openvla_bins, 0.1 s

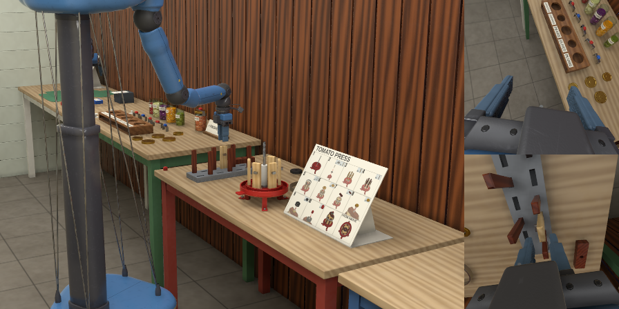R -41 -76 3306, 1 97 24, -50 -21 84, 28. L -718 -416 3572, -4 56 83, 100 -2 6, 94. Base. Camera 1673, 0 -97 -25

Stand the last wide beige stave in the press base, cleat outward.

128 131 129 128 128 128 75 128 128 128 128 128 128 255 128 128 128
